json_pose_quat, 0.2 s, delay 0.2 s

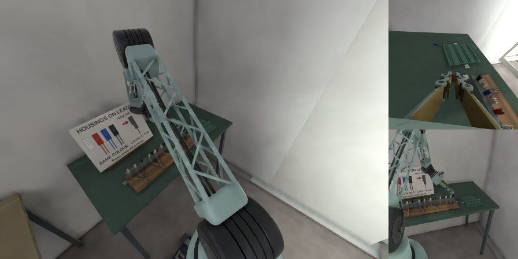R 740 -487 73, -34 -65 -68, -92 39 10, 10. Camera 35 145 820, 49 -58 -65, -76 -64 0
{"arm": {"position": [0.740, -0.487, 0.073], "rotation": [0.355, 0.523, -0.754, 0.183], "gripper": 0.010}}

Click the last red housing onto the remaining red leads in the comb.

{"arm": {"position": [0.728, -0.401, 0.106], "rotation": [0.302, 0.692, -0.652, 0.062], "gripper": 0.000}}
